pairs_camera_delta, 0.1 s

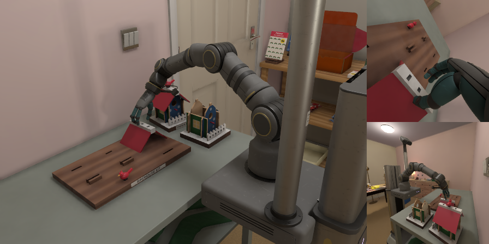R -159 -8 1313, -14 83 54, -67 33 -67, 42, tips 13 12 104, 18 67 105, 3 67 105. Base. Camera 688, -3 -89 -45

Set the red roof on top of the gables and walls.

position x=+0 y=+16 z=+8 thumb thumb_x=-1 thumb_y=+0 thumb_z=+0 index index_x=+0 index_y=+0 index_z=+0 middle middle_x=+0 middle_y=+0 middle_z=+0 | base forward=+0 left=+0 turn_left=+0.0
